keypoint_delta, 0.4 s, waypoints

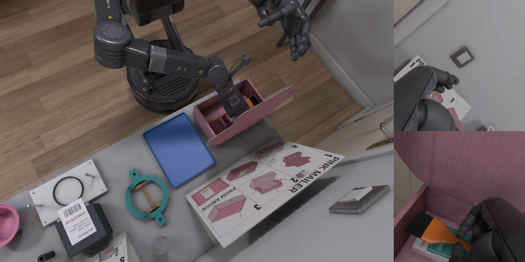R 241 782 349, 30 94 19, 53 0 -85, 1, tips 18 34 107, 19 55 108, 6 45 64, -10 42 57, -22 42 52. L 255 448 400, -64 -6 -77, -77 0 64, 96, tips 15 12 123, 21 -106 124, 4 -106 125, -13 -107 122, -28 -104 102. Base. Camera 851, 9 95 31, 100 -9 0

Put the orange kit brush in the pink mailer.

R500515500502500495497500503t501505498i501496498m500500500r500500500l501500500 L500500500500500500500499500 B500500500
